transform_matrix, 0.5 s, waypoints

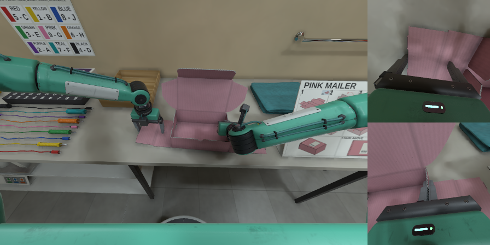R 554 -197 56, 84 -8 -53, -9 -100 0, 2. L 545 157 14, 0 -4 -100, -10 -99 4, 105. Base. Head 0 47. Camera 131 1 510, 68 0 -73, 0 -100 0
right matrix: 0.528 -0.092 0.844 0.554 -0.047 -0.996 -0.079 -0.197 0.848 0.002 -0.530 0.056; gripper: 0.002
left matrix: 0.995 -0.102 0.004 0.545 -0.102 -0.994 -0.036 0.157 0.007 0.035 -0.999 0.014; gripper: 0.105
base: 0.000 0.000 0.000
head: 0.000 0.819

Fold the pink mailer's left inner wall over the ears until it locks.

right matrix: 0.542 -0.091 0.836 0.555 -0.045 -0.996 -0.079 -0.198 0.839 0.005 -0.544 0.046; gripper: 0.000
left matrix: 0.995 -0.101 0.002 0.545 -0.101 -0.994 -0.042 0.151 0.007 0.042 -0.999 0.020; gripper: 0.104
